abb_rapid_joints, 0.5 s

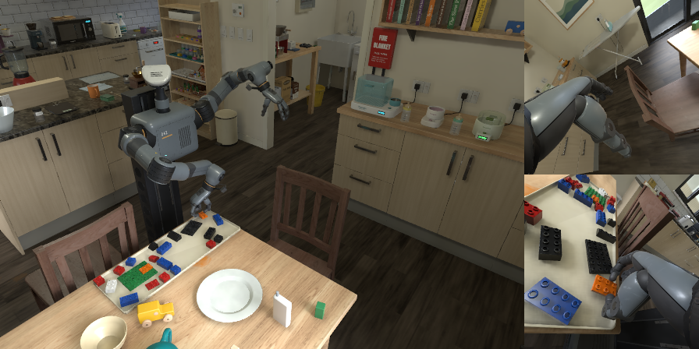R joints 83 31 -102 121 94 -96 -144, 331 -66 26, 0 0 -100, -32 -95 0, 14, tips 17 24 108, 26 66 110, 6 44 69, -13 40 61. L joints 97 125 -70 115 -80 79 -151, 432 378 432, 1 0 -100, -97 -26 -1, 96, tips 17 13 122, 29 -106 123, 6 -107 125, -18 -107 121. Torso joints 605. Base. Camera 1450 -943 1106, -54 66 -52, 77 64 0
T_ROB_R: MoveAbsJ [83.0,31.3,-101.6,121.5,93.9,-96.0,-144.1], vmax, fine, tool0;
T_ROB_R: g_MoveTo 14.0;
T_ROB_R: Set_thumb [17.1,24.3,108.3];
T_ROB_R: Set_index [25.6,65.6,109.5];
T_ROB_R: Set_middle [5.6,44.1,68.7];
T_ROB_R: Set_ring [-13.2,40.2,61.3];
T_ROB_L: MoveAbsJ [97.1,125.1,-69.9,114.9,-80.4,78.6,-150.9], vmax, fine, tool0;
T_ROB_L: g_MoveTo 96.0;
T_ROB_L: Set_thumb [16.9,12.6,122.0];
T_ROB_L: Set_index [29.1,-106.0,123.5];
T_ROB_L: Set_middle [5.6,-106.9,124.6];
T_ROB_L: Set_ring [-18.0,-107.0,121.0];
Set_torso [604.6];
Set_base [0.0,0.0,0.0];

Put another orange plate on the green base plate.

T_ROB_R: MoveAbsJ [84.4,32.9,-99.6,123.4,96.1,-97.4,-143.9], vmax, fine, tool0;
T_ROB_R: g_MoveTo 0.0;
T_ROB_R: Set_thumb [17.7,29.2,106.3];
T_ROB_R: Set_index [25.6,57.6,106.6];
T_ROB_R: Set_middle [5.6,44.1,64.5];
T_ROB_R: Set_ring [-13.2,41.3,57.6];
